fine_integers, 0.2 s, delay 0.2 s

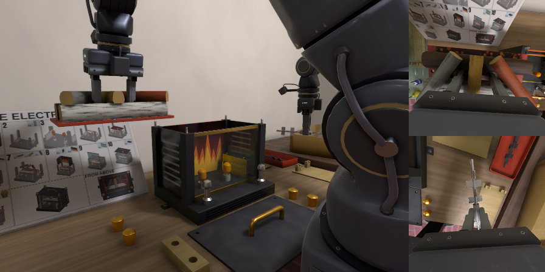R 424 -316 175, 1 -8 -100, 33 -94 8, 12. L 544 312 279, 20 0 -98, -1 -100 0, 59. Base. Camera -1 492 311, 77 -62 -18, -63 -78 -1
42449,-31615,17459,30205,5156,15,1237,54447,31169,27890,31231,-90,3198,5936,0,0,0

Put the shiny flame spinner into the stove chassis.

46820,-26450,25191,28387,9604,396,38,54418,31153,28072,31219,-90,3218,4938,-2,4,1
